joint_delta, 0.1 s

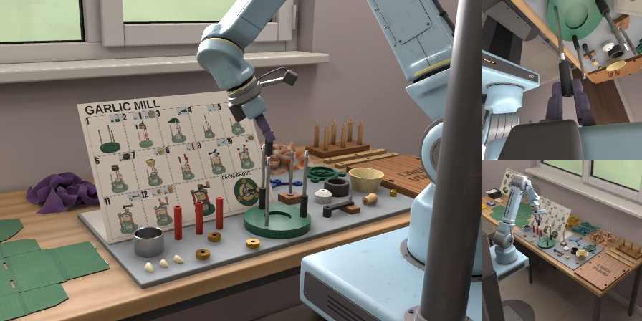R joints -13 29 14 112 -50 79 -46, 445 96 993, -19 -46 -87, 92 -38 0, 15. Torso joints 532. Base. Camera -412 693 1252, 81 -50 -29, -52 -85 1

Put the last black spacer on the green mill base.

R499505500504501491509495 B500500500
